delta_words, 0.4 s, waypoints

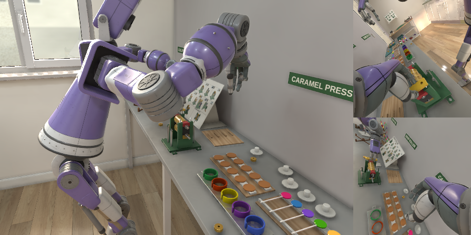R 190 198 812, 1 100 0, 48 0 88, 37, tips 15 21 124, 23 73 125, 6 73 125, -10 40 66. L 8 408 1235, 0 100 0, -33 0 95, 17, tips 15 -30 125, 23 -62 125, 6 -61 125, -10 -43 56. Base. Camera 592, 0 35 94, 100 -1 0

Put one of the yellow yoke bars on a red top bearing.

R right 0 open 1t500500500i500499500m500501500r500500500 L left 1 down 6 cw 1 close 15t502482495i499508497m500508497r500500500 B500500500
